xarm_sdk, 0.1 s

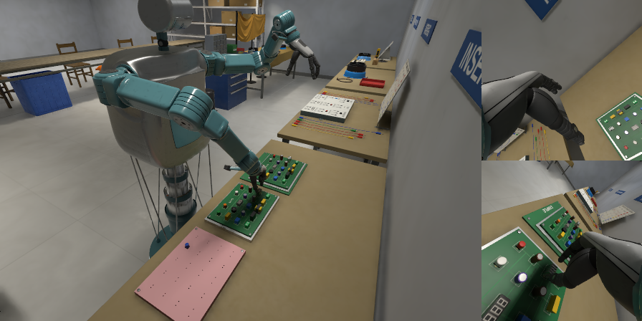R 445 30 51, 13 4 -99, 0 100 4, 18, tips 15 24 124, 15 69 125, 6 45 71. L 471 350 448, 0 0 -100, -100 0 0, 96, tips 15 12 123, 21 -106 124, 4 -106 125. Base. Camera 754 -714 682, -40 75 -53, 88 48 1
right.set_servo_cartesian([444.6, 30.3, 50.6, 177.8, 7.2, 179.6])
right.set_gripper_position(155)
right.move_thumb(15.2, 24.4, 124.3)
right.move_index(15.2, 69.2, 125.4)
right.move_middle(6.0, 44.6, 70.8)
left.set_servo_cartesian([470.6, 349.5, 448.4, -179.8, 0.0, -90.0])
left.set_gripper_position(850)
left.move_thumb(15.2, 12.0, 123.1)
left.move_index(21.2, -105.7, 124.2)
left.move_middle(4.1, -106.2, 125.3)
base.move(0.0, 0.0, 0.0)

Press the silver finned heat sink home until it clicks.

right.set_servo_cartesian([444.8, 30.2, 57.7, 177.9, 0.4, 179.2])
right.set_gripper_position(156)
right.move_thumb(14.9, 24.4, 124.3)
right.move_index(15.1, 68.7, 125.3)
right.move_middle(6.1, 44.5, 72.7)
left.set_servo_cartesian([470.6, 349.4, 448.5, -179.7, 0.0, -90.0])
base.move(-0.1, -0.3, 0.0)
